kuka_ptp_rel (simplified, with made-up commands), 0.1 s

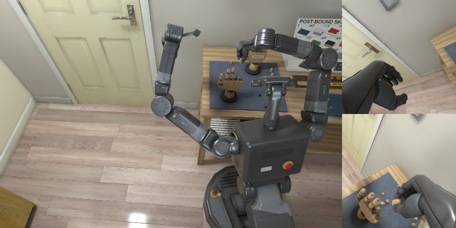R joints 159 13 -81 83 -81 98 -113, 492 27 1066, 0 0 -100, 99 11 0, 9, tips 13 35 125, 21 60 127, 4 59 128, -13 70 122, -28 72 109. L joints 150 48 -70 70 83 -109 21, 567 353 1101, 0 0 -100, -100 0 0, 29, tips 15 -25 124, 21 -69 125, 4 -69 125, -12 -70 122, -28 -72 109. Torso joints 63. Base. Camera -347 490 1917, 56 -6 -83, -16 -99 -4

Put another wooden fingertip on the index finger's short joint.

R: PTP_REL {A1 0.43, A2 -2.84, A3 -0.50, A4 -1.81, A5 -0.28, A6 0.40, A7 2.28}
R: GRIP(0.0)
